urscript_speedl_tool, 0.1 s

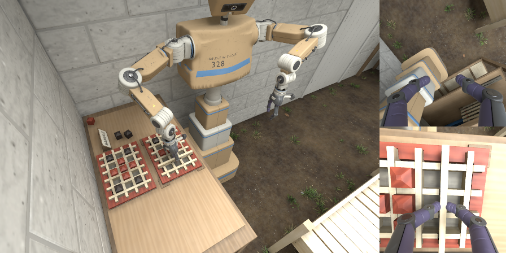R -65 859 582, 14 99 4, 47 -3 -88, 6, tips 0 -11 145, 0 12 146. L 465 741 804, 0 100 0, -2 0 -100, 45, tips 0 31 146, 0 -31 146. Base. Camera 1718, 1 73 69, 100 -1 0

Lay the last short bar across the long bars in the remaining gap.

speedl(in_tool([-0.001, 0.002, 0.026, 0.00, 0.00, 0.00]), a=5) # right
rq_move(255) # right
set_thumb([0.000, 0.000, 0.000]) # right
set_index([0.000, 0.000, 0.000]) # right
speedl(in_tool([0.000, 0.000, 0.000, 0.00, 0.00, 0.00]), a=5) # left
rq_move(164) # left
set_thumb([0.000, 0.000, 0.000]) # left
set_index([0.000, 0.000, 0.000]) # left
set_base([0.000, 0.000, 0.00])
